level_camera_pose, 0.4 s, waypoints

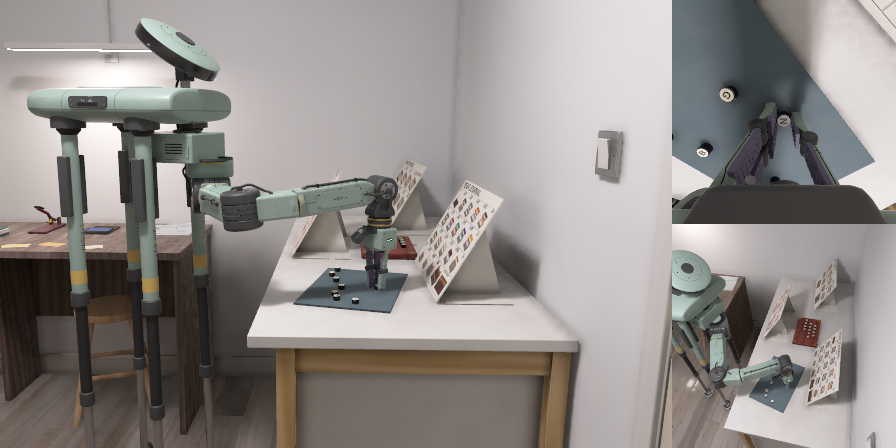R 116 434 1476, 0 100 0, 56 0 -83, 18. Base. Camera 462, 0 19 98, 100 -1 0
R529609619500600500556500417018 B500500500

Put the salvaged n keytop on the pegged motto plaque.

R529606619500600500556500417009
